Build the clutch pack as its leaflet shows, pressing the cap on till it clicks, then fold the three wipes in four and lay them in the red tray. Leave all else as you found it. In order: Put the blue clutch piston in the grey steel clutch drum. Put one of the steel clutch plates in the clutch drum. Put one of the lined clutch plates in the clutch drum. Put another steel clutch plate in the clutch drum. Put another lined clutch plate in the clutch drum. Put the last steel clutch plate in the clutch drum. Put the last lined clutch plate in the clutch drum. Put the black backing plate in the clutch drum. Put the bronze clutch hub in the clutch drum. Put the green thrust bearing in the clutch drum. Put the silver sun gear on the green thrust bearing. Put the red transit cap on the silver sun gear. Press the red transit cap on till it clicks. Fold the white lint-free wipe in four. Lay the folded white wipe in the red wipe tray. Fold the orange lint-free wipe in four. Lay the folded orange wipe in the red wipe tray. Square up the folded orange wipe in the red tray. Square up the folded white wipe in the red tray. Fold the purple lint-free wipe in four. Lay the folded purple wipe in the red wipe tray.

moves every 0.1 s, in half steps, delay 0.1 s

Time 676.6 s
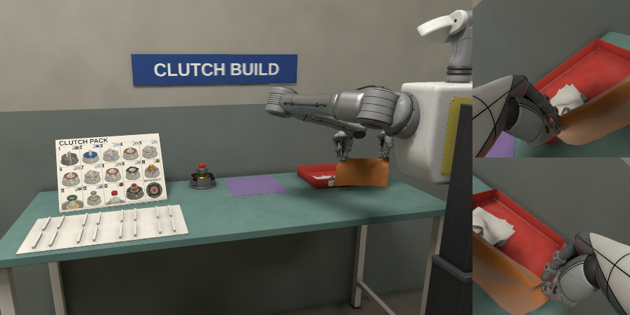C514 R668604654500600500476500597000t518544633i526559635m506559634r489546560e764548623 L618604642500600500524500403000t518454633i527441636m506446633r489454560e541536588

Rt500506498 Lt500492497
Rt500506498 Lt501492497
Rt500506498 Lt501492497
Rt500506498 Lt501492497
Rt500506498 Lt500492498
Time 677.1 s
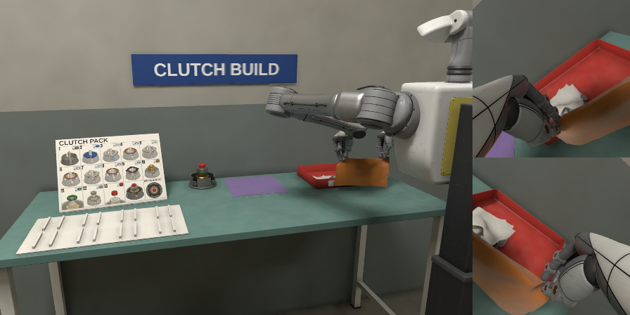C514 R668604654500600500476500597000t518544633i526559635m506559634r489546560e764548623 L618604642500600500524500403000t518454633i526442636m506446633r489454560e541536588

Rt500506498 Lt500492497
Rt500506498 Lt501492497
Rt500506498 Lt501492497
Rt500506498 Lt501492497
Rt500506498 Lt500492497
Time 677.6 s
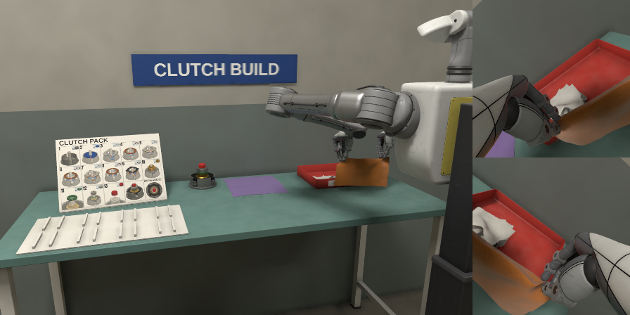C514 R668604654500600500476500597000t518544633i526559635m506559634r489546560e764548623 L618604642500600500524500403000t518454633i527441636m506446633r489454560e541536588

Rt500506498 Lt500492497
Rt500506498 Lt500492497
Rt500506498 Lt500492497
Rt500506498 Lt500492497
Rt500506498 Lt500492497
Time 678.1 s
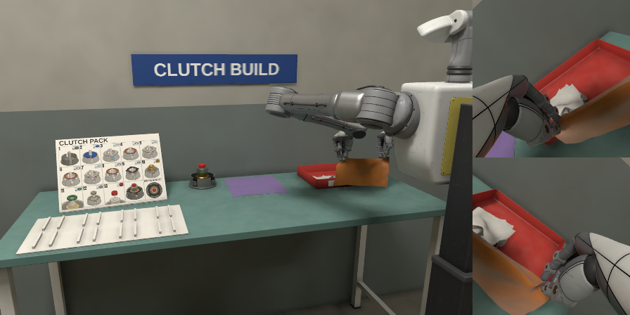C514 R668604654500600500476500597000t518544633i526559635m506559634r489546560e764548623 L618604642500600500524500403000t518454633i527441636m506446633r489454560e541536588

Rt500506498 L499500496t500492497
R499502496t500506498 L499502496t500492497
R500508494t500506498 L500508494t501492497
R502512493t500506498 L502512493t500492497
R502516490t500506498 L502518490t500492497e506508503
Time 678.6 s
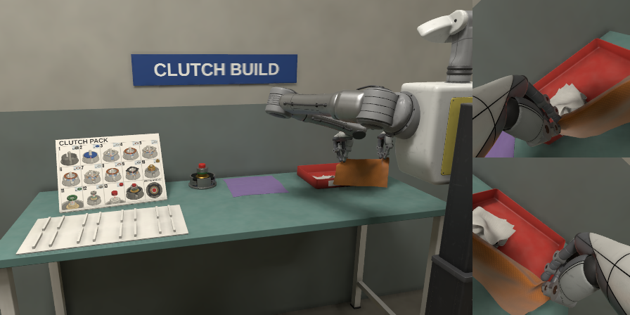C514 R669605654500600500476500597000t518544633i526559635m506559634r489546560e764549623 L618605641500600500524500403000t518454633i527441636m506446633r489454560e541537588

R502520487t500506498 L503522489t500492497
R503526486t500506498 L503524486t500492497
R502528484t500506498 L500526483t500492497
R503522480t500506498 L503522480t500492497
R505518476t500506498 L505520476t500492497
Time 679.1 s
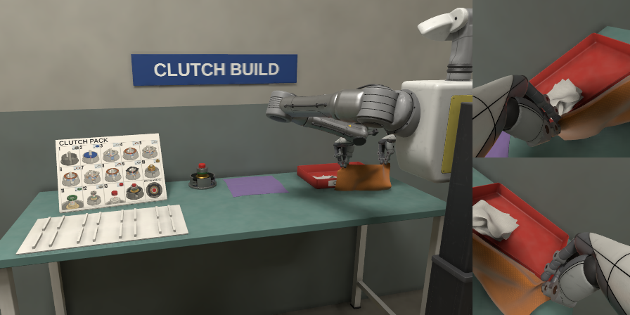C514 R669611651500600500476500597000t518544633i526559635m506559634r489546560e765554621 L619611638500600500524500403000t518454633i527441636m506446633r489454560e542541588

R506516472t500506498 L506516472t500492497
R506516472t500506498 L505516470t500492498
R506514472t500506498 L506516472t500492498
R506516472t500506498 L508516473t500492497e503512503
R505518473499500499500t500506498e501514499 L506518475t500492497
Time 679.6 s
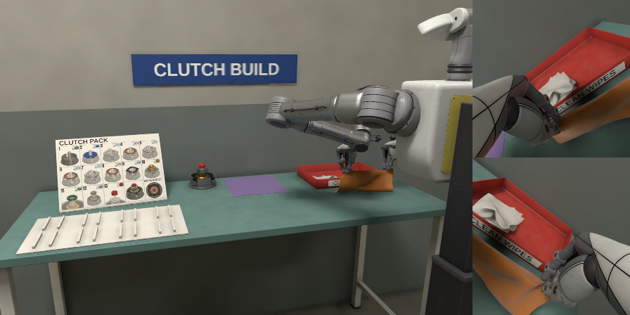C514 R671616645499600500476499597000t518544633i526559635m506559634r489546560e766557619 L621616632500600500524500403000t518453634i527441636m506446633r489454560e542546587

R506518475t500506498e501510499 L506518475t500492497
R505516476t500506498e502510496 L506516475t500492497
R506520475t500506498 L505520473t500492497
R505520473t500506498 L503520475t500492497
R505520473t500506498 L503520475t500492497
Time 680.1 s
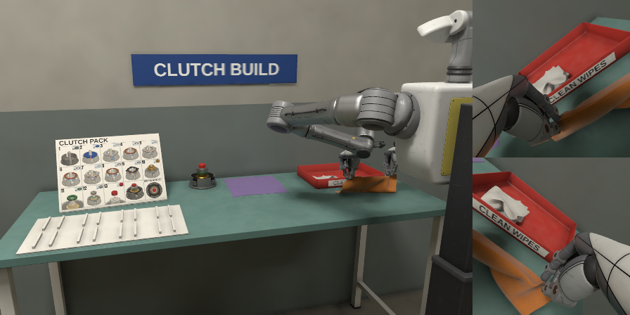C514 R672621639500600500476500597000t518544633i526559635m506559634r489546560e767561618 L622621626500600501524501403000t518453634i527441636m506446633r489454560e543550587

R503518475t500506498 L506518475t500492497
R506520475t500506498 L506520475t500492497
R505520476t500506498 L506520475t500492497
R506520475t500506498 L505520473t500492497
R505518473t500506498 L505518476t500492497
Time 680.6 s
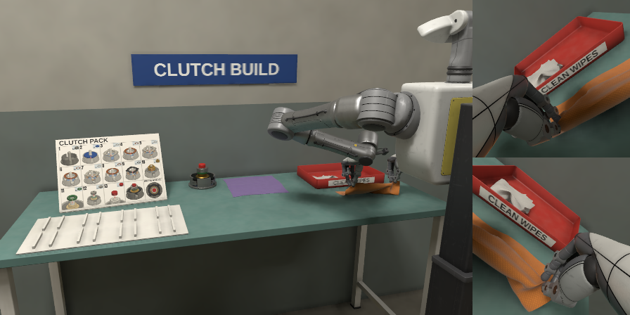C514 R674627632500600500476500597000t518544633i526559635m506559634r489546560e768567615 L624627620500600500524500403000t518453634i527441636m506446633r489454560e544556587

R505518473t500506498 L505520476t500492497e504516499
R505520476t500506498 L506520475t500492497e506514500
R505520476t500506498 L506518475t500492497
R505518476t500506498 L505518476t501492497
R505516479t500506498e500510494 L503516477t501492497
